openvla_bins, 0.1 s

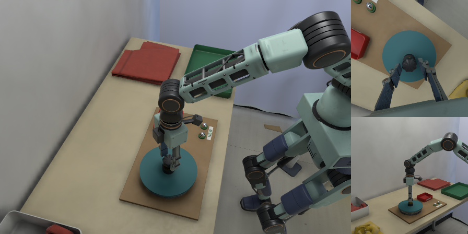R -21 134 915, -4 67 74, 53 65 -55, 53. Base. Camera 900, 5 -66 -75

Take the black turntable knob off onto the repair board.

128 128 128 126 152 155 98 128 128 128
